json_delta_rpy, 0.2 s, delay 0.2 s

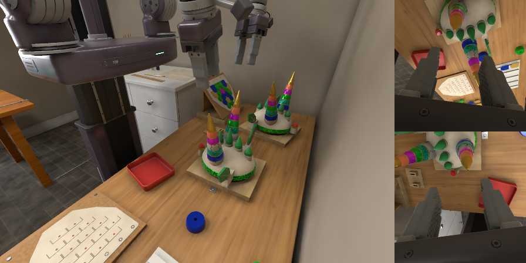R 392 -28 1143, 0 26 -97, 9 -96 -26, 50. L 391 214 1139, -1 -27 -96, 87 -48 13, 50. Base. Camera 606 -400 1251, -48 71 -51, 84 54 -3

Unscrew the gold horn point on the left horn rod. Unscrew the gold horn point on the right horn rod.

{"right": {"position": {"x": -1.2, "y": 0.2, "z": -16.5}}, "left": {"position": {"x": 0.1, "y": -0.8, "z": -16.4}}}
